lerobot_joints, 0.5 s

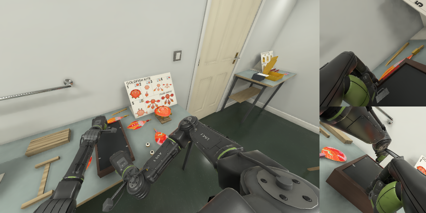R joints 65 20 -112 118 -17 -86 103, 428 31 57, 52 16 -84, 80 23 55, 0, tips 21 44 80, 18 43 123, 6 43 75, -10 40 66, -22 39 59. L joints 46 -2 -27 48 -3 -21 22, 743 46 51, 54 -12 -83, -81 19 -56, 0, tips 21 -45 80, 17 -50 125, 6 -43 74, -10 -40 66, -22 -38 60. Torso joints 381. Base. Camera 99 -41 604, 70 -37 -60, -47 -88 0
{"right_j1.pos": 65.1, "right_j2.pos": 20.4, "right_j3.pos": -112.4, "right_j4.pos": 118.1, "right_j5.pos": -16.9, "right_j6.pos": -85.9, "right_j7.pos": 103.4, "right_grip.pos": 0, "right_thumb_x.pos": 20.8, "right_thumb_y.pos": 43.6, "right_thumb_z.pos": 80.4, "right_index_x.pos": 18.0, "right_index_y.pos": 43.3, "right_index_z.pos": 122.9, "right_middle_x.pos": 6.3, "right_middle_y.pos": 43.1, "right_middle_z.pos": 74.7, "right_ring_x.pos": -10.1, "right_ring_y.pos": 40.1, "right_ring_z.pos": 65.8, "right_little_x.pos": -22.0, "right_little_y.pos": 38.6, "right_little_z.pos": 59.4, "left_j1.pos": 45.5, "left_j2.pos": -1.5, "left_j3.pos": -26.8, "left_j4.pos": 48.3, "left_j5.pos": -2.8, "left_j6.pos": -21.5, "left_j7.pos": 21.6, "left_grip.pos": 0, "left_thumb_x.pos": 21.3, "left_thumb_y.pos": -44.5, "left_thumb_z.pos": 80.4, "left_index_x.pos": 16.8, "left_index_y.pos": -50.2, "left_index_z.pos": 125.3, "left_middle_x.pos": 5.8, "left_middle_y.pos": -43.2, "left_middle_z.pos": 74.4, "left_ring_x.pos": -10.2, "left_ring_y.pos": -40.4, "left_ring_z.pos": 66.3, "left_little_x.pos": -21.9, "left_little_y.pos": -38.4, "left_little_z.pos": 59.7, "t1.pos": 381.5, "forward.pos": 0.0, "left.pos": 0.0, "turn_left.pos": 0.0}

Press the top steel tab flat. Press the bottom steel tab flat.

{"right_j1.pos": 65.4, "right_j2.pos": 20.2, "right_j3.pos": -113.1, "right_j4.pos": 116.0, "right_j5.pos": -17.1, "right_j6.pos": -84.3, "right_j7.pos": 104.7, "right_grip.pos": 0, "right_thumb_x.pos": 21.3, "right_thumb_y.pos": 43.7, "right_thumb_z.pos": 79.9, "right_index_x.pos": 15.9, "right_index_y.pos": 52.1, "right_index_z.pos": 125.2, "right_middle_x.pos": 5.9, "right_middle_y.pos": 42.6, "right_middle_z.pos": 75.3, "right_ring_x.pos": -10.1, "right_ring_y.pos": 40.1, "right_ring_z.pos": 65.7, "right_little_x.pos": -21.9, "right_little_y.pos": 38.7, "right_little_z.pos": 59.3, "left_j1.pos": 45.6, "left_j2.pos": -1.5, "left_j3.pos": -26.9, "left_j4.pos": 48.0, "left_j5.pos": -2.6, "left_j6.pos": -21.5, "left_j7.pos": 21.5, "left_grip.pos": 0, "left_thumb_x.pos": 21.3, "left_thumb_y.pos": -44.6, "left_thumb_z.pos": 80.5, "left_index_x.pos": 17.8, "left_index_y.pos": -45.6, "left_index_z.pos": 123.4, "left_middle_x.pos": 5.8, "left_middle_y.pos": -43.2, "left_middle_z.pos": 74.3, "left_ring_x.pos": -10.2, "left_ring_y.pos": -40.6, "left_ring_z.pos": 66.3, "left_little_x.pos": -21.8, "left_little_y.pos": -38.4, "left_little_z.pos": 59.6, "t1.pos": 381.4, "forward.pos": 0.0, "left.pos": -0.1, "turn_left.pos": 0.0}
